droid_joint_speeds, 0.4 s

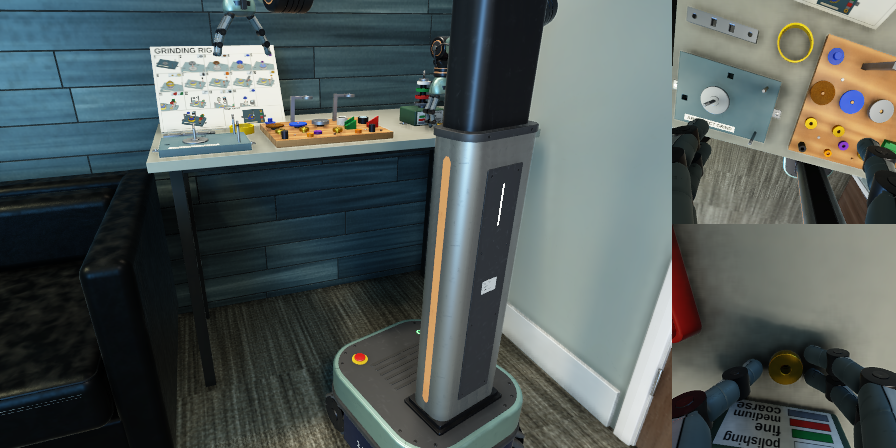R joints -5 20 84 -160 79 88, 380 -366 867, 0 0 -100, -1 100 0, 37, tips 0 -28 146, 12 26 147, -12 26 147. L joints 31 0 84 0 -115 90, 563 239 1105, 0 0 -100, 0 -100 0, 126, tips 0 75 145, 12 -74 147, -12 -74 147. Torso joints 941. Base. Camera -677 709 1124, 78 -49 -39, -53 -85 -1

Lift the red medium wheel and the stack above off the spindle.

[-0.02, 0.10, 0.29, 0.09, 0.26, 0.10, 0.48, 0.000, -0.035, 0.000, 0.000, 0.035, 0.000, 0.000, 0.036, 0.000, 0.00, 0.00, 0.00, 0.00, 0.00, 0.00, 0.00, 0.000, 0.000, 0.000, 0.000, 0.000, 0.000, 0.000, 0.000, 0.000, 0.000, 0.000, 0.000, 0.000]
